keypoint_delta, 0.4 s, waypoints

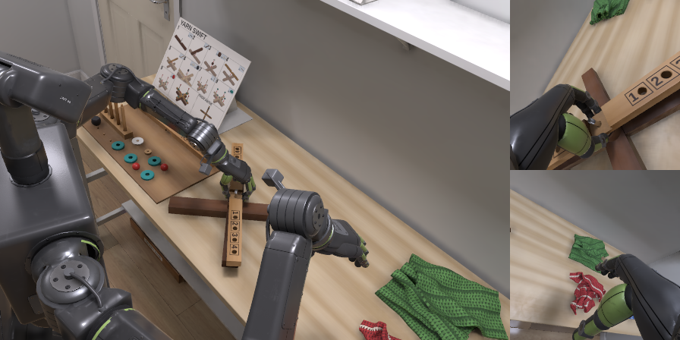R 188 657 481, 0 100 0, 89 0 45, 96, tips 15 -12 123, 21 106 124, 4 106 125, -13 107 122, -28 104 102. L 31 944 913, 0 100 -2, -100 0 3, 32, tips 16 -24 124, 24 -71 125, 6 -70 125, -10 -43 56, -22 -42 51. Base. Camera 1023, 6 67 74, 100 -9 0

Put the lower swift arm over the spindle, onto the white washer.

R500500500500500500500500501 L500500500506500500494500500t500500500i500499500m500499500r500501500l501501500 B500500500
